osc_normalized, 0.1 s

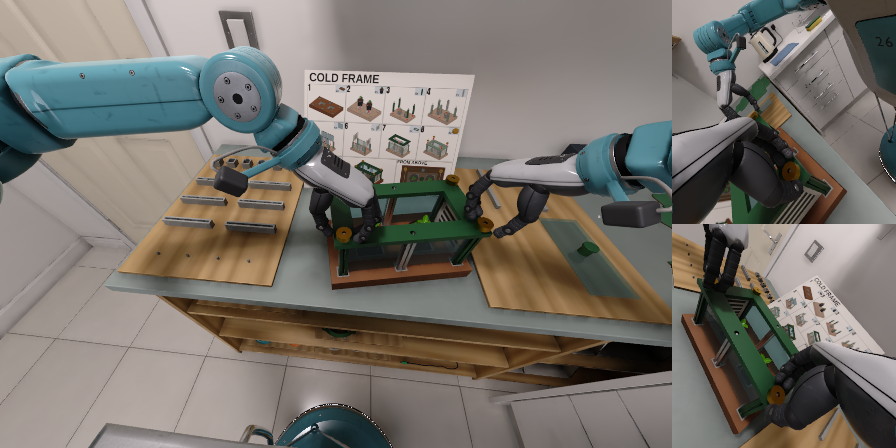R 462 -218 981, 0 -1 -100, 85 53 -1, 32, tips 15 24 125, 24 71 125, 7 71 125. L 417 19 979, 0 0 -100, -2 100 0, 31, tips 15 -24 124, 24 -70 125, 7 -70 125. Base. Head 6 49. Camera 190 8 1255, 66 7 -75, 10 -100 0

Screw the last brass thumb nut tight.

[-0.001, -0.004, 0.004, -0.002, 0.000, 0.259, 0.33, 0.000, 0.000, 0.000, 0.000, 0.000, 0.000, 0.000, 0.000, 0.000, 0.002, 0.001, -0.005, -0.005, 0.012, 0.254, 0.34, 0.000, 0.000, 0.000, 0.000, 0.000, 0.000, 0.000, 0.000, 0.000, 0.000, 0.000, 0.000, 0.000, 0.000]
